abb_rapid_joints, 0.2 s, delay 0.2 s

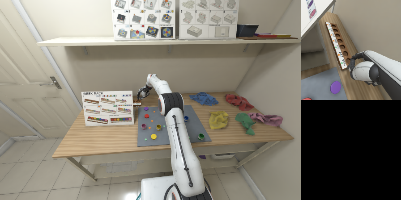R joints -5 51 56 3 58 -54, 825 137 79, -13 -9 -99, 81 57 -15, 0, tips 46 111 134, 41 156 172, 8 57 91, -14 54 83, -31 54 77. Torso joints 458. Base. Camera 28 149 736, 77 -7 -63, -9 -100 0
MoveAbsJ [-5.3,51.0,55.9,2.6,57.9,-54.4], vmax, fine, tool0;
g_MoveTo 0.0;
Set_thumb [46.5,111.2,134.1];
Set_index [41.2,156.4,172.4];
Set_middle [7.6,56.7,90.9];
Set_ring [-13.7,53.7,83.5];
Set_little [-31.1,53.6,77.1];
Set_torso [458.4];
Set_base [0.0,0.0,0.0];

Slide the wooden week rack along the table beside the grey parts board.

MoveAbsJ [-5.5,53.3,56.7,4.5,54.3,-54.5], vmax, fine, tool0;
Set_thumb [46.4,111.2,134.0];
Set_index [41.3,156.4,172.4];
Set_middle [7.6,56.7,90.8];
Set_ring [-13.7,53.8,83.5];
Set_little [-30.8,53.7,77.0];
